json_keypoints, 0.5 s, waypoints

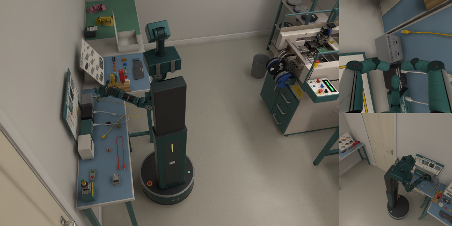R 393 439 1023, 44 47 -77, -66 -41 -63, 30, tips 0 -23 137, 20 11 137, -20 12 137. Base. Camera -1282 344 2606, 63 -19 -75, -30 -95 -1
{"arm": {"points": [340.0, 382.8, 1115.1, 409.3, 449.1, 1038.8, 376.5, 428.6, 1007.5], "thumb": [0.0, -23.3, 136.5], "index": [19.9, 11.5, 136.8], "middle": [-20.1, 11.6, 136.6]}, "base": [0.0, 0.0, 0.000]}

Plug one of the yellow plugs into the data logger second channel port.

{"arm": {"points": [340.0, 382.8, 1084.3, 412.3, 448.3, 1010.0, 379.4, 429.1, 977.8], "thumb": [0.0, -23.2, 136.7], "index": [20.7, 11.8, 137.3], "middle": [-20.0, 12.0, 136.6]}, "base": [0.2, 0.0, 0.000]}
